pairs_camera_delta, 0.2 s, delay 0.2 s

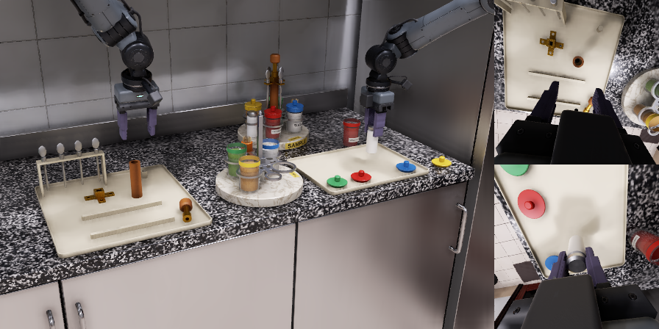R 367 -100 1685, -1 92 40, -42 -37 83, 31. L -266 -82 1409, -9 83 56, 90 -17 40, 59. Base. Camera 1522, 1 -92 -39

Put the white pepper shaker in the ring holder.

R: position x=-72 y=-3 z=-66 rotation rx=-0.1 ry=+9.4 rz=+3.8 grip=-8 | L: position x=+0 y=+0 z=+0 | base forward=+0 left=+0 turn_left=+0.0
